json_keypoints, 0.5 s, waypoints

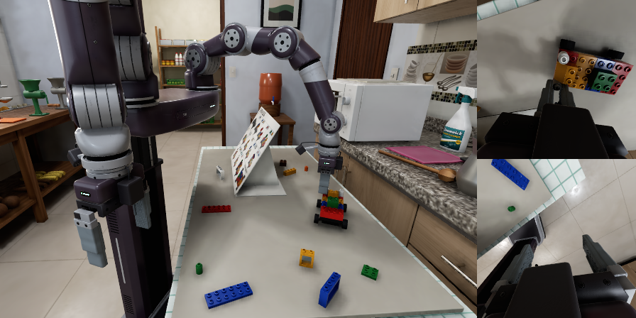R 207 -414 985, 0 0 -100, 0 -100 0, 94. L 526 125 881, 0 1 -100, -1 -100 -1, 15. Base. Camera 514 -688 1262, -32 88 -34, 94 34 1
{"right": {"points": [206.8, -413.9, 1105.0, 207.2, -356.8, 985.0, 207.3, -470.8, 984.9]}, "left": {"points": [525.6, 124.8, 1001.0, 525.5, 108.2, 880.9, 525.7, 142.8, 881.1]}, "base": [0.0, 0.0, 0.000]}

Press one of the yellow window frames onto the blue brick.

{"right": {"points": [206.1, -413.8, 1105.1, 206.6, -356.6, 985.2, 206.7, -470.6, 985.0]}, "left": {"points": [525.0, 127.3, 1014.2, 524.7, 103.2, 894.1, 525.0, 152.7, 894.3]}, "base": [0.1, -0.1, 0.000]}
